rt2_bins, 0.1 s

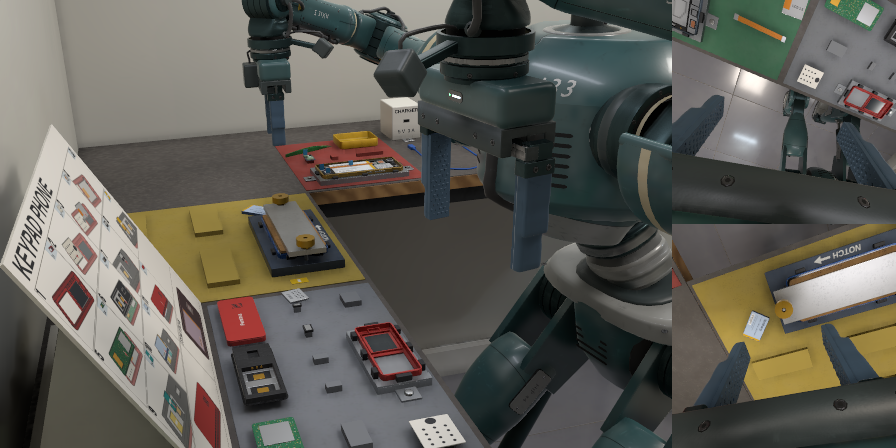R 282 -418 160, -1 0 -100, 25 97 0, 70. L 366 267 248, 0 0 -100, 0 -100 0, 110. Base. Camera 699 734 475, -38 -85 -37, -91 42 -3

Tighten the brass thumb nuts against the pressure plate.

1 128 128 128 128 128 128 92 128 128 128 128 128 128 0 128 128 128
